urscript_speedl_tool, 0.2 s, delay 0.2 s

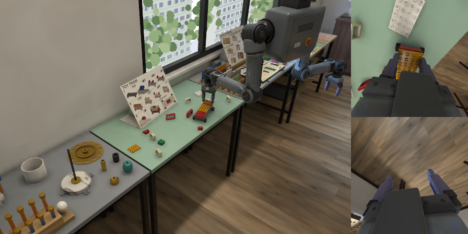R 1166 1003 1899, 0 100 0, 33 0 -94, 94. L 231 1002 1757, 0 100 0, 91 0 -42, 57. Base. Camera 1080, 0 54 84, 100 0 0

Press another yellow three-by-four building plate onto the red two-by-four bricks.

speedl(in_tool([0.000, 0.000, 0.000, 0.00, 0.00, 0.00]), a=5) # right
rq_move(0) # right
speedl(in_tool([-0.002, 0.000, 0.014, 0.00, 0.00, 0.00]), a=5) # left
rq_move(129) # left
set_base([0.000, 0.000, 0.00])
